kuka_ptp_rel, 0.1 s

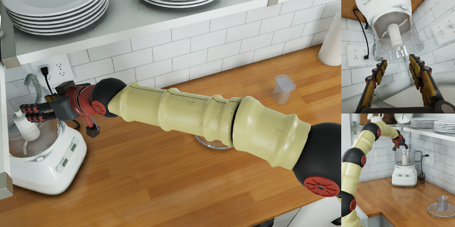R joints 3 38 13 54 10 15 2, 1024 -41 361, 87 0 -50, 12 97 20, 60. Torso joints 266. Camera 478 308 992, 28 -57 -78, -91 -42 -2

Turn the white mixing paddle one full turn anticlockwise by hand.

PTP_REL {A1 -0.09, A2 2.60, A3 -0.69, A4 -2.69, A5 0.77, A6 -0.08, A7 -0.66}
GRIP(33.8)
